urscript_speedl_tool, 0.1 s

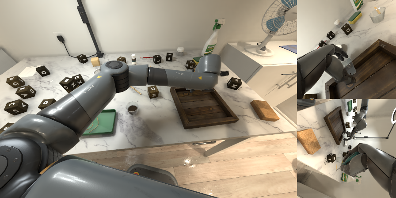R 647 229 332, 7 69 72, -100 1 9, 2, tips 24 36 123, 25 62 126, 6 46 119, -14 43 56. L 247 402 448, 0 100 0, 4 0 -100, 70, tips 17 -3 124, 27 -90 125, 6 -90 125, -13 -40 67. Base. Head 13 50. Camera 439, 0 76 65, 100 0 0

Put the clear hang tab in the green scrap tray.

speedl(in_tool([0.000, 0.000, 0.000, 0.00, 0.00, 0.00]), a=5) # right
rq_move(253) # right
set_thumb([0.000, 0.000, 0.000]) # right
set_index([0.000, 0.000, 0.000]) # right
set_middle([0.000, 0.000, 0.000]) # right
set_ring([0.000, 0.000, 0.000]) # right
speedl(in_tool([0.000, 0.000, 0.000, 0.00, 0.00, 0.00]), a=5) # left
rq_move(73) # left
set_thumb([0.001, -0.020, 0.000]) # left
set_index([-0.001, 0.015, 0.000]) # left
set_middle([0.000, 0.018, 0.000]) # left
set_ring([0.000, 0.000, 0.000]) # left
set_base([0.000, 0.000, 0.00])
set_head([0.00, 0.00])
